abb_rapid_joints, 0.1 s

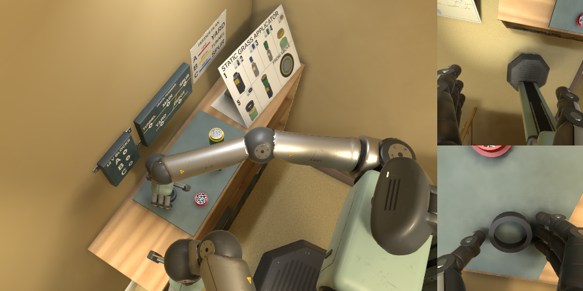R joints 99 -16 -138 37 -62 44 49, 672 11 33, 0 -1 -100, -20 98 -1, 71, tips 0 -45 145, 23 43 147, 0 44 147, -23 44 147. L joints -13 142 43 118 -77 52 -119, 409 263 346, 0 0 -100, 0 -100 0, 126, tips 0 76 145, 23 -74 147, 0 -74 147, -23 -74 147. Torso joints 673. Base. Camera 300 349 1234, 21 -43 -88, -90 -44 0
T_ROB_R: MoveAbsJ [99.0,-16.0,-138.1,36.9,-62.1,43.9,48.8], vmax, fine, tool0;
T_ROB_R: g_MoveTo 70.9;
T_ROB_R: Set_thumb [0.0,-44.7,145.3];
T_ROB_R: Set_index [23.0,43.2,146.6];
T_ROB_R: Set_middle [0.0,43.9,147.1];
T_ROB_R: Set_ring [-23.0,43.6,146.9];
T_ROB_L: MoveAbsJ [-12.8,141.7,42.9,117.8,-77.0,52.3,-119.4], vmax, fine, tool0;
T_ROB_L: g_MoveTo 126.1;
T_ROB_L: Set_thumb [0.0,75.7,144.9];
T_ROB_L: Set_index [23.0,-74.1,146.5];
T_ROB_L: Set_middle [0.0,-74.1,146.5];
T_ROB_L: Set_ring [-23.0,-74.1,146.5];
Set_torso [672.6];
Set_base [0.0,0.0,0.0];

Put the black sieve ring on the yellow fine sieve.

T_ROB_R: g_MoveTo 54.2;
T_ROB_R: Set_thumb [0.0,-34.7,145.3];
T_ROB_R: Set_index [23.0,33.2,146.6];
T_ROB_R: Set_middle [0.0,33.8,147.1];
T_ROB_R: Set_ring [-23.0,33.6,146.9];
Set_base [0.0,0.1,0.0];
